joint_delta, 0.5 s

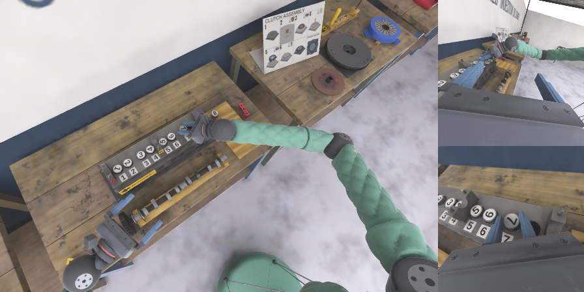R joints 54 39 -59 106 -141 54 32, 890 -85 127, 70 41 -58, 50 -87 -1, 34. L joints 23 57 -21 124 124 -41 129, 653 198 274, 24 -97 -7, -97 -25 3, 110. Torso joints 577. Base. Camera 481 118 983, 28 -30 -91, -59 -80 8

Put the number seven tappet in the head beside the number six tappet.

R497501498497504493491515 B500500500
